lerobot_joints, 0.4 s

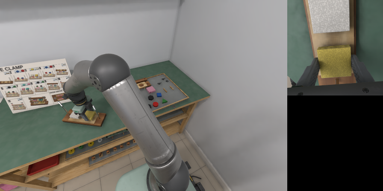R joints -24 33 9 95 -6 52 -24, 510 273 812, 0 0 -100, 86 -51 0, 57. Torso joints 380. Base. Camera 7 118 1393, 64 -28 -72, -39 -92 0
{"j1.pos": -23.7, "j2.pos": 33.3, "j3.pos": 8.9, "j4.pos": 95.3, "j5.pos": -6.1, "j6.pos": 52.1, "j7.pos": -24.2, "grip.pos": 52, "t1.pos": 380.3, "forward.pos": 0.0, "left.pos": 0.0, "turn_left.pos": 0.0}

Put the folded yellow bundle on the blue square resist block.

{"j1.pos": -23.7, "j2.pos": 33.3, "j3.pos": 8.8, "j4.pos": 95.4, "j5.pos": -6.2, "j6.pos": 52.0, "j7.pos": -24.1, "grip.pos": 65, "t1.pos": 380.3, "forward.pos": 0.0, "left.pos": 0.2, "turn_left.pos": 0.0}
